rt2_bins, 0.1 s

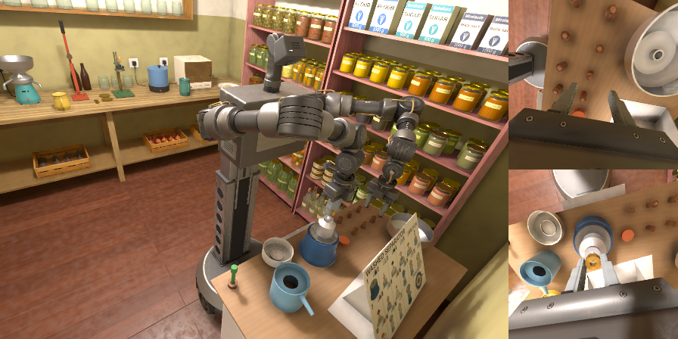R 453 5 1084, 0 0 -100, 0 100 0, 27. L 480 295 985, 0 0 -100, 100 9 0, 58. Base. Camera 817 -680 1685, -64 54 -55, 59 80 11

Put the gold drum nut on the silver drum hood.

0 128 128 128 128 128 128 203 128 128 128 128 128 128 122 128 128 128
